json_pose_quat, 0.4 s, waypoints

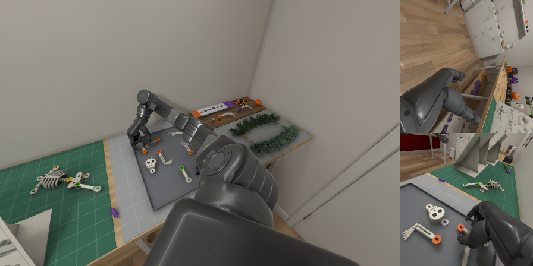R 438 -433 44, -33 18 -93, 48 88 0, 25, tips 15 19 125, 15 74 125, 6 44 74, -10 40 66, -21 39 59. L 404 608 102, 100 0 -6, 3 -82 57, 96, tips 15 12 123, 21 -106 124, 4 -106 125, -13 -107 122, -28 -104 102. Base. Head -69 41. Camera 32 -79 555, 25 -70 -66, -93 -36 2
{"right": {"position": [0.438, -0.433, 0.044], "rotation": [0.187, -0.245, -0.950, -0.047], "gripper": 0.025, "thumb": [0.015, 0.019, 0.125], "index": [0.015, 0.074, 0.125], "middle": [0.006, 0.044, 0.074], "ring": [-0.010, 0.040, 0.066], "little": [-0.021, 0.039, 0.059]}, "left": {"position": [0.404, 0.608, 0.102], "rotation": [0.204, 0.694, 0.216, 0.656], "gripper": 0.096, "thumb": [0.015, 0.012, 0.123], "index": [0.021, -0.106, 0.124], "middle": [0.004, -0.106, 0.125], "ring": [-0.013, -0.107, 0.122], "little": [-0.028, -0.104, 0.102]}, "base": [0.000, 0.000, 0.000], "head": [-1.208, 0.718]}

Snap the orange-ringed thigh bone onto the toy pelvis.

{"right": {"position": [0.433, -0.426, 0.026], "rotation": [0.183, -0.269, -0.944, -0.055], "gripper": 0.017, "thumb": [0.015, 0.024, 0.125], "index": [0.015, 0.069, 0.125], "little": [-0.021, 0.039, 0.060]}}
